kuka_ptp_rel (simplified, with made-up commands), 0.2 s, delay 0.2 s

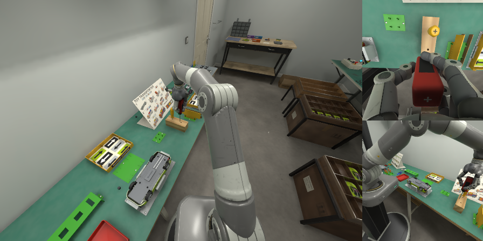R joints -14 43 11 63 -34 89 20, 704 227 246, 1 0 -100, 92 -38 1, 36, tips 0 -25 174, 30 4 176, 0 33 177, -30 3 177. Torso joints 741. Base. Camera 22 163 812, 70 5 -71, 8 -100 0

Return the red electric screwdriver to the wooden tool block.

PTP_REL {A1 0.01, A2 0.48, A3 -0.07, A4 -0.67, A5 -0.09, A6 0.23, A7 -0.24}
GRIP(20.6)
